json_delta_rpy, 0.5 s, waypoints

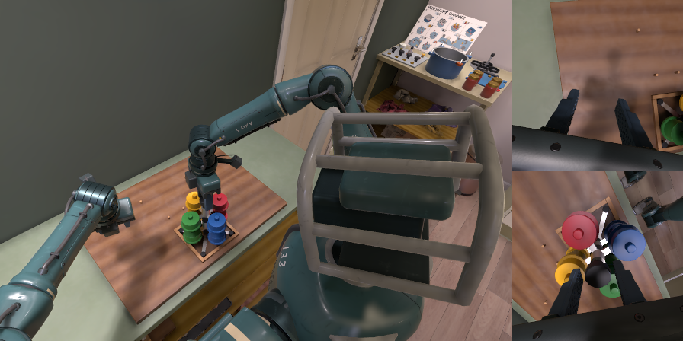R 433 -6 189, -1 1 -100, -95 30 1, 42. L 533 212 166, 33 -12 -94, -35 -94 -1, 50. Base. Camera 5 315 849, 44 -55 -71, -71 -70 9

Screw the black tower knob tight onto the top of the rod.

{"right": {"position": {"x": 1.0, "y": -0.2, "z": 1.2}, "rotation": {"roll": 0.0, "pitch": -1.1, "yaw": 63.6}}, "left": {"position": {"x": 0.0, "y": 0.1, "z": -0.2}}, "base": {"forward": 0.0, "left": 0.1, "turn_left": 0.0}}
